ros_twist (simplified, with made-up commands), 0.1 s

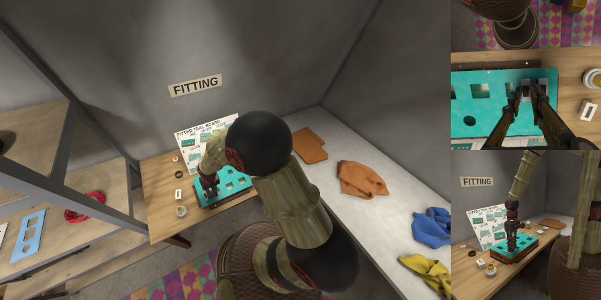R 371 238 71, 0 0 -100, -34 94 0, 21. Base. Camera 46 186 906, 59 -5 -80, -8 -100 0

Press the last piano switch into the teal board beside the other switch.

twist: {linear: {x: -0.012, y: -0.002, z: 0.002}, angular: {x: -0.02, y: 0.02, z: 0.00}}
gripper: {position: 0.031}
cmd_vel: {linear: {x: 0.000, y: 0.000}, angular: {z: 0.00}}
